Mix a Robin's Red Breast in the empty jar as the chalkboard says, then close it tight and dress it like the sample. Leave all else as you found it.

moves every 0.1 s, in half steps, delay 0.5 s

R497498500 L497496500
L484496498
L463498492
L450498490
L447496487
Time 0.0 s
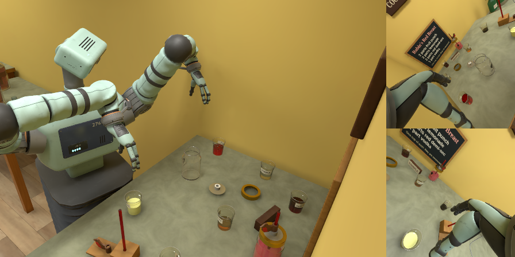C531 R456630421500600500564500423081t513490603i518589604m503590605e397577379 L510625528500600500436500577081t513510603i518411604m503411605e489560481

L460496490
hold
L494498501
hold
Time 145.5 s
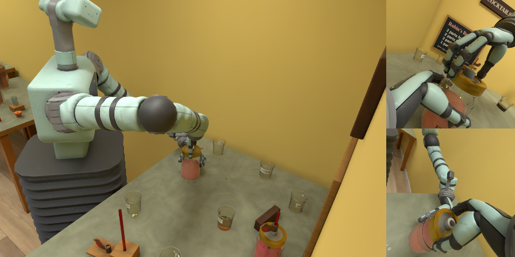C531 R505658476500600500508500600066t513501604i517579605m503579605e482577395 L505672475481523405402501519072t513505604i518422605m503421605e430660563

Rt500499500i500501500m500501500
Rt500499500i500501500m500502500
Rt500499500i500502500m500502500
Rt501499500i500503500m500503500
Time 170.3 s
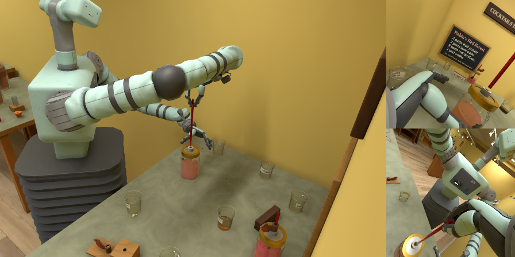C531 R505608476493600494401494511000t513534604i520548605m505541604e486568424 L510665496481523405402500520081t513520598i518404601m504400599e429655575

Li500497497
R497500498 Li500497497
R497502498 Li501497497
R497504498 Li501497497
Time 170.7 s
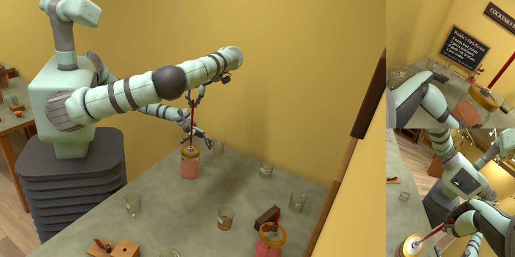C531 R505608476493600494401494511000t513534604i520548605m505541604e486568424 L510665496481523405402500520081t513520598i517404601m504400599e429655575

R497506498 Li501497497
R497508498 Li500497497
R496508499 Li500497497
R497508500 Li500497497
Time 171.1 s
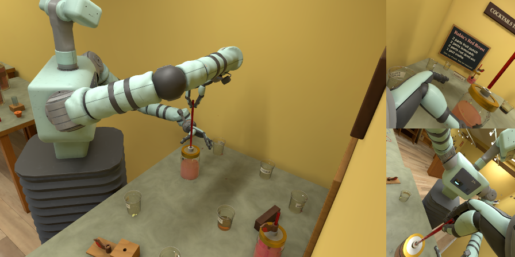C531 R505609476493600494401494511000t513534604i520548605m505541604e486568423 L510665496481523405402500520081t513520598i517404601m504400599e429655575

R498506499 Li500497497
Li500497497
Li500497497
R496498499t500506498 Li500497497
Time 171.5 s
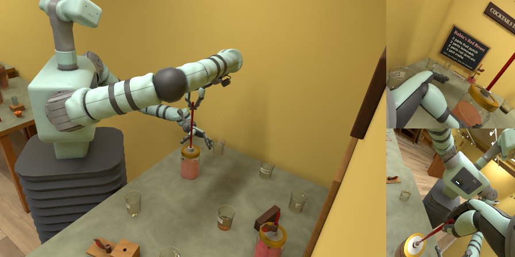C531 R505611476493600494401494511000t513534604i520548605m505541604e487569423 L510665496481523405402500520081t513520598i518404601m504400599e429655575

Li500497497
R496504499 Li500497497
R497530500 Li500497497
R498556499 Li501497497
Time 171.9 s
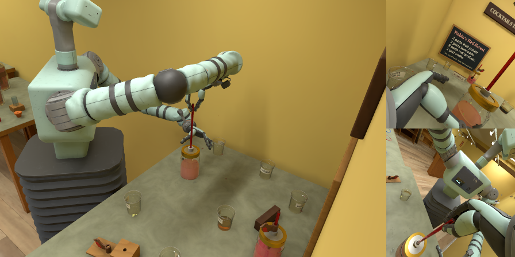C531 R505612476493600494401494511000t513534604i520548605m505541604e487570423 L510665496481523405402500520081t513520598i517404601m504400599e429655575

R498574499 Li501497497
R496582499 Li501497497
R496582499 Li500497497
R496576499 Li500497497
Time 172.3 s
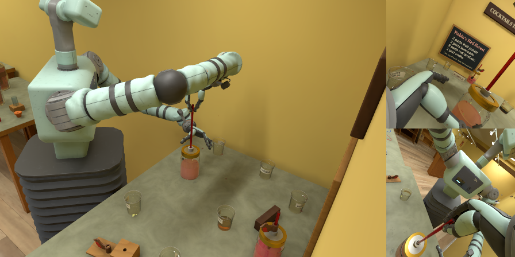C531 R505615476493600494401494511000t512534604i520547605m505541604e487572422 L510665496481523405402500520081t513520598i517404601m504400599e429655575

R496558499 Li500497497
R497540500 Li500497497
R497518500t502506498 Li500497497
Li500497497
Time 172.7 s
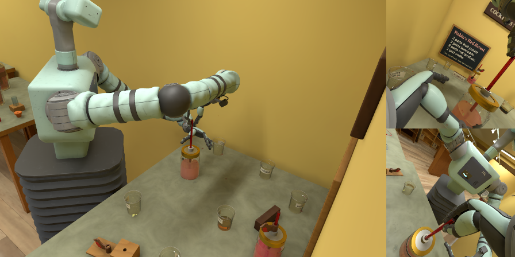C531 R505633476493600494401494511000t512534604i520547605m505541604e490582421 L510665496481523405402500520081t513520598i518404601m504400599e429655575

Li500497497
Li500497497
Rt501505499i499496499 Li500497497
Rt500501500i500499500 Li500497497
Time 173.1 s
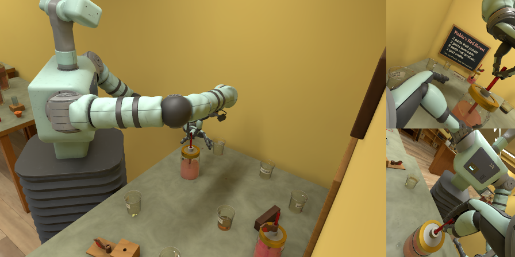C531 R505643476493600494401494511000t512534604i520547605m505541603e491588421 L510665496481523405402500520081t513520598i518404601m504400599e429655575

Rt500499500i500501500m500501500 Li500497497
Ri500501500m500502500 Li501497497
Rt500498499i500502499m500503500 Li501497497
Rt500497500i500502500m500503501 Li501497497
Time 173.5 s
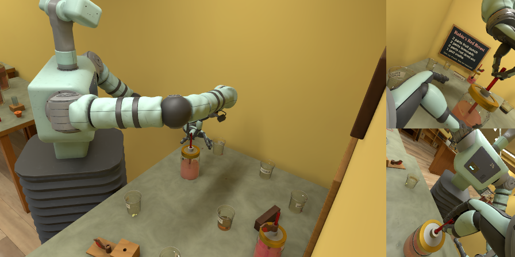C531 R505643476493600494401494511000t512534604i520547605m505541603e491588421 L510665496481523405402500520081t513520598i517404601m504400599e429655575

Rt500493500i500506500m500510501 Li500497497
Rt500488500i500512500m500516501 Li500497497
Rt501484500i500515500m500519501 Li500497497
Rt501486500i500512500m500516501 Li500497497
